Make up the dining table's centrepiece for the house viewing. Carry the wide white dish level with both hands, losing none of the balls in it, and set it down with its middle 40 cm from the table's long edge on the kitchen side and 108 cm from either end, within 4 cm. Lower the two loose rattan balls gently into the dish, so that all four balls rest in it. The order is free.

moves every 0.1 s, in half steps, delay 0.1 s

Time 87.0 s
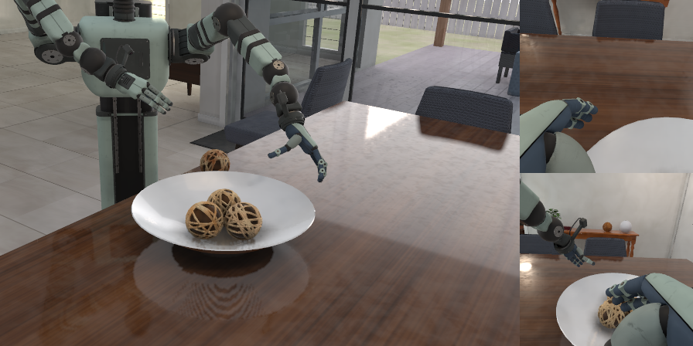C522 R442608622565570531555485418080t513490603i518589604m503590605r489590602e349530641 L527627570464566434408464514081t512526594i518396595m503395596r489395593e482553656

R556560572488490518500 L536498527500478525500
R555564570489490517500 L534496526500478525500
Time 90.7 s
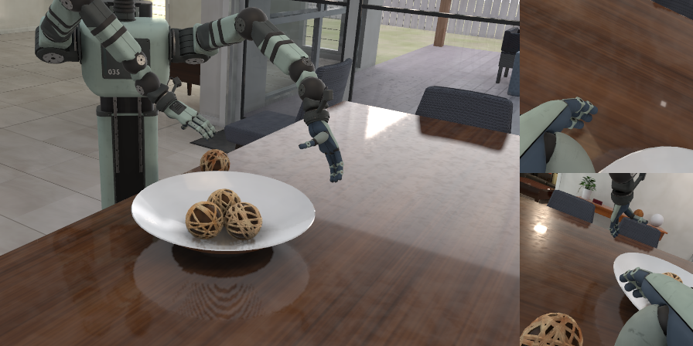C522 R462634646544586525568487428080t513469589i518610590m503610591r489611588e381542642 L540627577465554423424436489081t513526594i518396594m503395596r489395593e495556664

R522546519t500504504i500494504m500495504r500495504e517570461
R529562523t500503503e523586462
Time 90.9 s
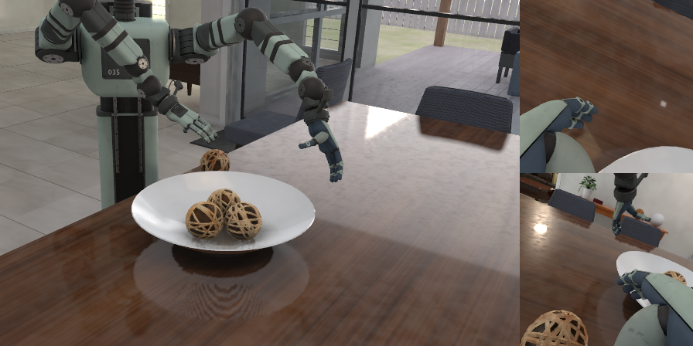C522 R464639648544586526568487428080t513472592i518606594m503607594r489607591e382548638 L540627577465554423424436489081t513526594i518396594m503395596r489395593e495556663

R531570526t500502502m500498501r500498502e526598469
R533572527t500499498r500499501e525606475
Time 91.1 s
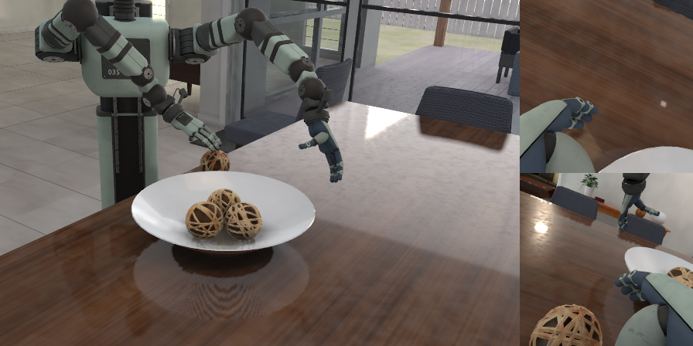C522 R468647651544586526568487428080t513474594i518604594m503605595r489606592e385559635 L540627577465554423424436489081t513526594i518396594m503395596r489395593e495556663

R528564524t500498498i500501500e519596483
R519548520t500501500i500502499e511580488
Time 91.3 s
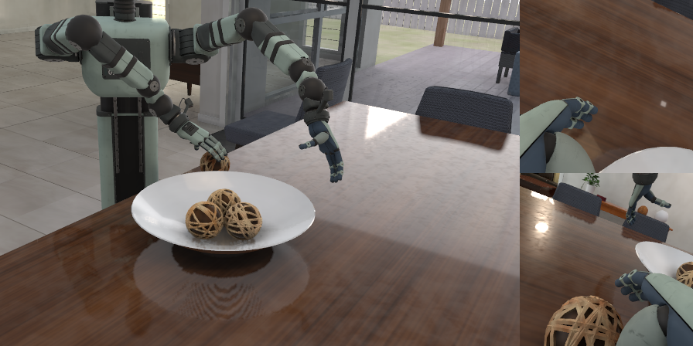C522 R472654653544586526568487428080t513472592i518604594m503605595r489605593e387569633 L540627577465554423424436489081t513526594i518396594m503395596r489395593e495556664

R510526510t500503502i500499500m500499500e502550492
R503510504t500507505i500496502m500498501e498526495
